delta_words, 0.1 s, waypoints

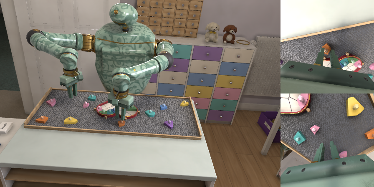R -312 655 1065, 0 100 0, -52 0 -85, 20. L -53 673 918, 0 100 1, -90 0 44, 20. Base. Camera 734, 3 51 86, 100 -6 0

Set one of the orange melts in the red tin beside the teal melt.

R left 5 up 1 near 1 ccw 1 L down 2 near 3 tipaway 0 B500499500
